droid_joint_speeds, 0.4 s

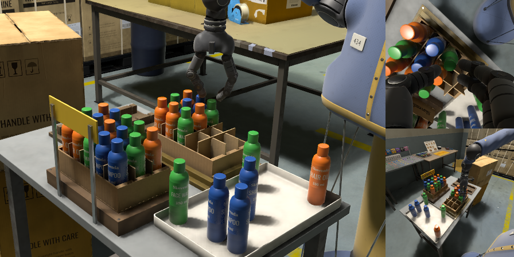R joints 129 36 -119 129 -67 21 37, 587 -150 204, 0 1 -100, -79 61 0, 30, tips 0 -27 177, 15 25 178, -15 26 178. Torso joints 606. Base. Camera 1288 1063 706, -43 -81 -40, -89 46 3

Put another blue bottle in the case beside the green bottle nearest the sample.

[-0.09, -0.39, 0.10, -0.30, 0.06, 0.08, 0.16, 0.80, 0.000, 0.000, 0.000, 0.000, 0.000, 0.000, 0.000, 0.000, 0.000, 0.000, 0.000, 0.000, 0.000]
